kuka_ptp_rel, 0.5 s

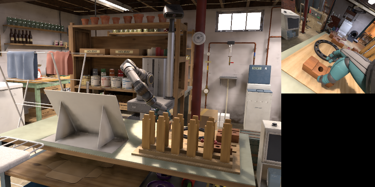R joints 15 63 54 76 -7 58 -60, 460 262 88, -31 1 -95, 2 100 0, 54, tips 13 6 104, 20 73 105, 5 73 105. Torso joints 583. Base. Camera 1756 636 461, -92 -36 -17, -37 93 1

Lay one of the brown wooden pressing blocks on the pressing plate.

PTP_REL {A1 -0.42, A2 0.24, A3 -0.20, A4 -0.63, A5 -0.06, A6 0.42, A7 0.04}
GRIP(54.9)
